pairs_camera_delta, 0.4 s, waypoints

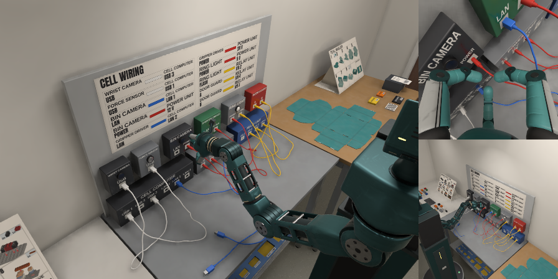R -41 41 1222, -29 20 94, 70 71 6, 25, tips 0 -21 136, 18 10 137, -18 10 137. Base. Camera 976, 1 -79 -61

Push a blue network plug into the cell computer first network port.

position x=+53 y=+32 z=-43 rotation rx=-0.2 ry=+0.2 rz=-0.1 grip=-1 thumb thumb_x=+0 thumb_y=+1 thumb_z=+1 index index_x=+0 index_y=+0 index_z=+0 middle middle_x=+0 middle_y=+0 middle_z=+0 | base forward=+0 left=+0 turn_left=+0.0
